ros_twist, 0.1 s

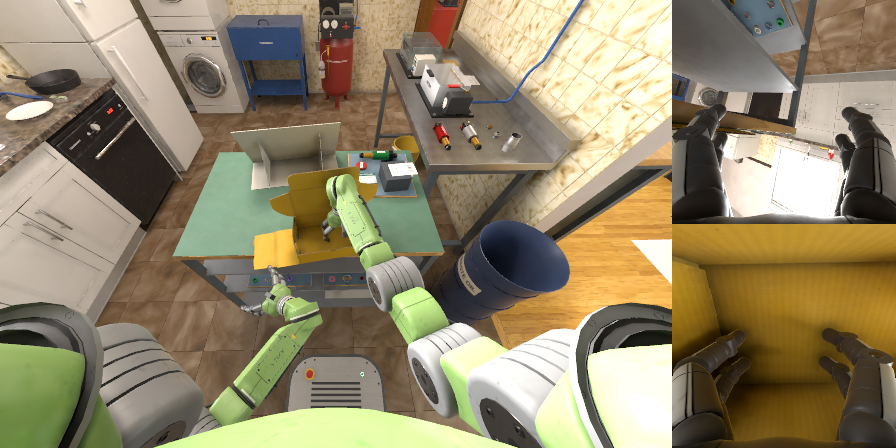R 577 -16 831, 4 0 -100, -19 98 -1, 84, tips 19 -50 147, 18 50 146, -18 50 146, -18 -50 146. L 369 261 790, 48 71 -52, -87 46 -16, 126, tips 18 73 146, 18 -73 146, -18 -77 145, -18 73 146. Base. Head 0 54. Camera 103 1 1556, 58 0 -81, 0 -100 0

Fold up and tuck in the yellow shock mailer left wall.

right_twist: {linear: {x: 0.005, y: 0.001, z: -0.004}, angular: {x: 0.00, y: 0.00, z: 0.00}}
right_gripper: {position: 0.084}
right_thumb: {thumb_x: 0.000, thumb_y: 0.000, thumb_z: 0.000}
right_index: {index_x: 0.000, index_y: 0.000, index_z: 0.000}
right_middle: {middle_x: 0.000, middle_y: 0.000, middle_z: 0.000}
right_ring: {ring_x: 0.000, ring_y: 0.000, ring_z: 0.000}
left_twist: {linear: {x: -0.026, y: -0.014, z: 0.052}, angular: {x: 0.00, y: 0.00, z: 0.00}}
left_gripper: {position: 0.126}
left_thumb: {thumb_x: 0.000, thumb_y: 0.000, thumb_z: 0.000}
left_index: {index_x: 0.000, index_y: 0.000, index_z: 0.000}
left_middle: {middle_x: 0.000, middle_y: 0.013, middle_z: -0.006}
left_ring: {ring_x: 0.000, ring_y: 0.000, ring_z: 0.000}
cmd_vel: {linear: {x: 0.000, y: 0.000}, angular: {z: 0.00}}
head: {pan: 0.00, tilt: 0.00}
